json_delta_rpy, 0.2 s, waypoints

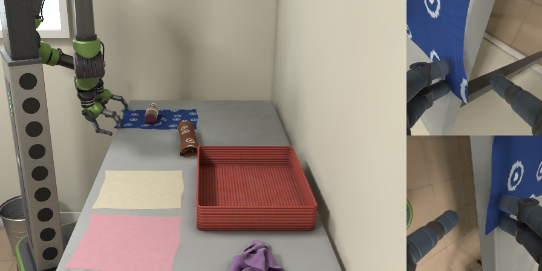R 226 23 792, 63 -32 -71, 63 -32 71, 39, tips 0 -24 145, 12 31 147, -12 32 147. L 326 219 792, 69 -15 -71, -69 15 -70, 40, tips 0 25 146, 12 -31 147, -12 -31 147. Base. Camera -360 -2001 1587, 42 83 -37, 89 -45 0

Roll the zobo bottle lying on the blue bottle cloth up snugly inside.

{"right": {"position": {"x": 2.6, "y": -1.5, "z": 4.1}, "rotation": {"roll": -0.4, "pitch": -0.6, "yaw": 0.0}, "grip": 0.19, "thumb": {"thumb_x": 0.0, "thumb_y": 5.1, "thumb_z": 0.2}, "index": {"index_x": 0.0, "index_y": -10.9, "index_z": -0.5}, "middle": {"middle_x": 0.0, "middle_y": -11.0, "middle_z": -0.7}}, "left": {"position": {"x": 1.2, "y": -0.1, "z": 3.4}, "rotation": {"roll": -0.2, "pitch": -0.4, "yaw": 0.0}, "grip": 0.18, "thumb": {"thumb_x": 0.0, "thumb_y": -11.0, "thumb_z": -3.6}, "index": {"index_x": 0.0, "index_y": 10.5, "index_z": -2.5}, "middle": {"middle_x": 0.0, "middle_y": 11.0, "middle_z": -2.5}}, "base": {"forward": -0.2, "left": -0.1, "turn_left": 0.0}}
